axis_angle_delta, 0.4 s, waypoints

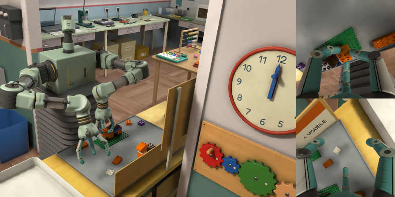R 571 -270 929, 46 -5 -89, -80 -45 -39, 115, tips 0 -67 147, 56 32 147, -56 32 147. L 399 -54 887, 2 8 -100, -1 -100 -8, 30, tips 0 19 143, 23 -10 145, -23 -10 145. Base. Camera 1359 -930 1723, -55 71 -44, 76 64 8

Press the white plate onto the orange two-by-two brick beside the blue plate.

right position: 0.7 1.4 -1.2; rotation: 0.14 0.99 -0.03 3.3; gripper: 8.5; thumb: 0.0 1.1 0.0; index: -1.6 -1.0 0.0; middle: 1.6 -1.0 0.0
left position: 0.9 2.1 5.0; rotation: -0.04 -0.48 0.88 5.2; gripper: 5.4; thumb: 0.0 1.6 0.3; index: 0.8 -0.7 0.1; middle: -0.8 -0.7 0.1
base: 0.0 0.0 0.0
